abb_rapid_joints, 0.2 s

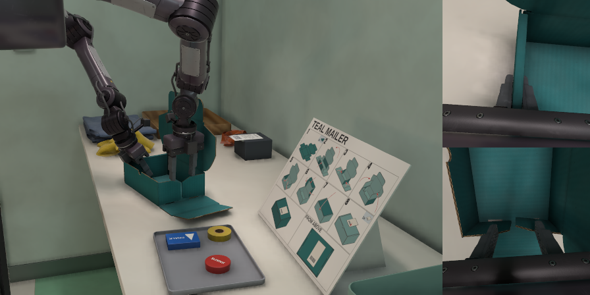R joints 69 33 -113 87 -49 -12 49, 422 -132 82, 1 11 -99, 100 5 1, 56. L joints 57 25 -122 87 -16 -50 132, 420 89 22, 50 -1 -87, -1 -100 0, 10. Torso joints 925. Base. Camera -249 -1268 535, 56 78 -27, 82 -58 1
T_ROB_R: MoveAbsJ [69.4,32.8,-113.3,87.0,-49.1,-11.8,48.7], vmax, fine, tool0;
T_ROB_R: g_MoveTo 56.3;
T_ROB_L: MoveAbsJ [56.7,24.8,-122.2,86.6,-16.4,-50.4,131.9], vmax, fine, tool0;
T_ROB_L: g_MoveTo 9.7;
Set_torso [925.1];
Set_base [0.0,0.0,0.0];

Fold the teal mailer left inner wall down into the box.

T_ROB_R: MoveAbsJ [68.9,32.3,-113.6,85.5,-49.0,-11.0,48.5], vmax, fine, tool0;
T_ROB_R: g_MoveTo 57.6;
T_ROB_L: MoveAbsJ [56.2,23.4,-125.9,84.8,-11.1,-50.5,130.3], vmax, fine, tool0;
T_ROB_L: g_MoveTo 23.8;
Set_torso [922.8];
Set_base [-0.1,0.0,0.0];
